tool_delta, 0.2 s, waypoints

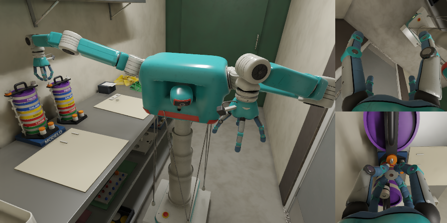R -732 375 1116, -1 100 -2, 42 -1 -91, 21, tips 0 -15 123, 17 0 122, 0 19 123, -18 0 123. L 224 356 506, 0 100 0, -95 0 32, 126, tips 0 73 123, 73 0 123, 0 -73 123, -73 0 123. Base. Camera 696, 0 47 88, 100 0 0

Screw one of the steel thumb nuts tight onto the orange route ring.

R501499500500500500485t500515492i481501490m501479488r519501491 L500500500500500500500 B500500500
